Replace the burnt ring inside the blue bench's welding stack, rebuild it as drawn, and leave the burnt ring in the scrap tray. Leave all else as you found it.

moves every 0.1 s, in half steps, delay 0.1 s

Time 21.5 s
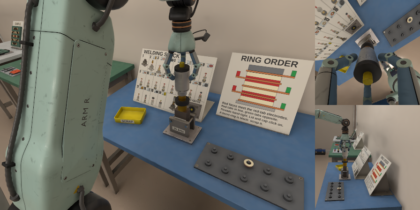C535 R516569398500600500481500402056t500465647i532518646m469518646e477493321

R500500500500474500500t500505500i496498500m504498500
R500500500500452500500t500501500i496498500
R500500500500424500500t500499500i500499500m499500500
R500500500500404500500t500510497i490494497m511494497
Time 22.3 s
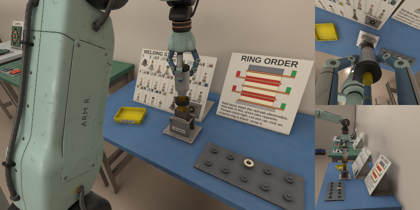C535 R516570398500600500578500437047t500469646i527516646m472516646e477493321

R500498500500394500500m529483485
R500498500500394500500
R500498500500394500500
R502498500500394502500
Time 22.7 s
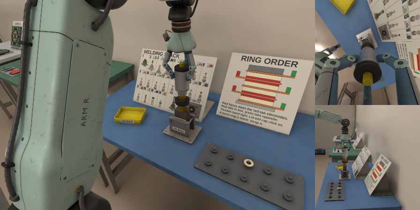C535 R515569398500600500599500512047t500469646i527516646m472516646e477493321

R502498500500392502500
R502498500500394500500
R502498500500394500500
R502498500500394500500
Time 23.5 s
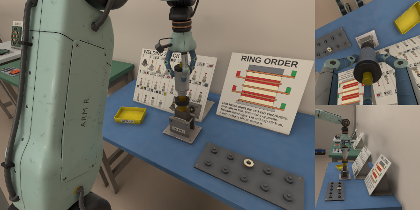C535 R516569398500600500482500598047t500469646i527515646m472516646e477493321

R500498502500394500500
R500498502500396500500
R500498502500392500500
R500498502500392500500
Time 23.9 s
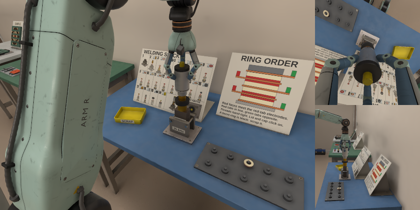C535 R516569398500600500416500555047t500469646i527516646m472516646e477493321

R500498502500394500500
R500498502500394500500
R500498502500394500500
R498498502500396500500
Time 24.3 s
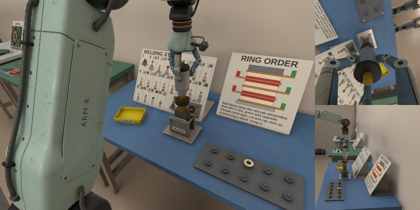C535 R516569398500600500403500477047t500469646i527516646m472516646e477493321

R498498502500408500500
R498498502500428500500
R498500500500462500500
R498500500500486500500
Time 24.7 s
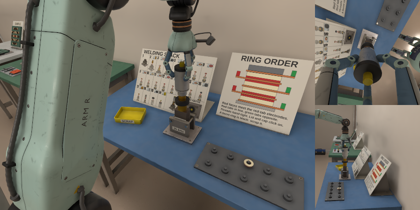C535 R516569398500600500433500425047t500469646i527516646m472516646e477493321

hold
hold
hold
R498498500500504500500t500512496i485491494m515490494
R498498500500510500500t500501500i499500500m501500500
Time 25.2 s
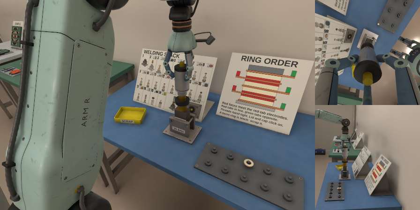C535 R516569398500600500435500424047t500469646i527516646m472516646e477493321

R500500500500530500500t500498500i502501500m498501500
R500500502500554500500t500496500i503502500m496502500
R500500500500580500500t500494500i505504500m494503500
R500500500500598500500t500494500i505504500
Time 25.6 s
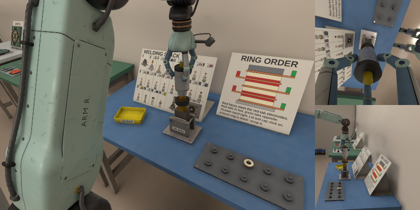C535 R516569398500600500411500455056t500464646i531518646m468518646e477493321

R500500500500604500500m497501500
R500500500500606500500i502501500
R500500500500604500500
R500500500500606500500i500499500
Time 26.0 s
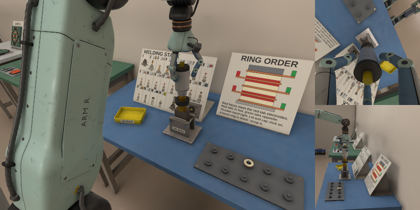C535 R516569398500600500403500524063t500460647i534520646m466519646e477493321

R500500500500606500500
R500500500500606500500
R500500500500606500500
R500500500500606500500
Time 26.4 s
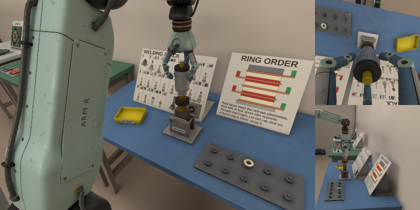C535 R516569398500600500450499587063t500460647i535520646m466519646e477493321

R500500500500606500500
R500500500500606500500
R500500500500606500500
R500500500500604500500
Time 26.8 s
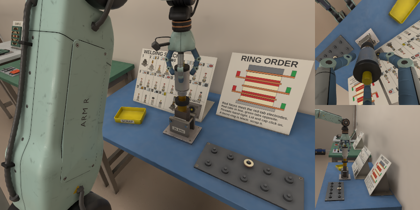C535 R516569398500600500528500596063t500460647i535520646m466519646e477493321

R500500500500606500500
R500500500500608500500
R500500500500606500500
R500500500500608500500
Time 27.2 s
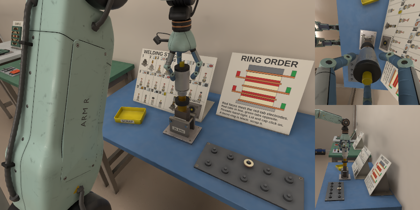C535 R516569398500600500593500537063t500460647i535520646m466519646e477493321

R500500500500606500500
R500500500500604500500
R500500500500606500500
R500500500500604498500
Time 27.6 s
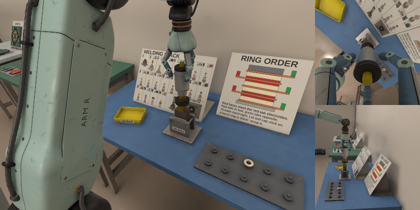C535 R516569398500600500594500466063t500460647i535520646m466519646e477493321

R500500500500604498500
R500500500502606500500
R500500500502606500500
R500500500500606500500
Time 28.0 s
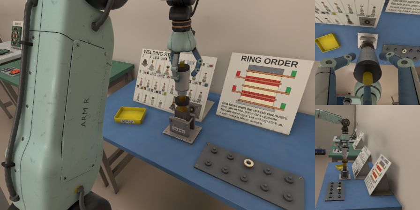C535 R516569398500600500531500405063t500460647i535520646m466519646e477493321

R500500500500590500500
R500500500500572500500
R500500500500538500500
R500500500500512500500
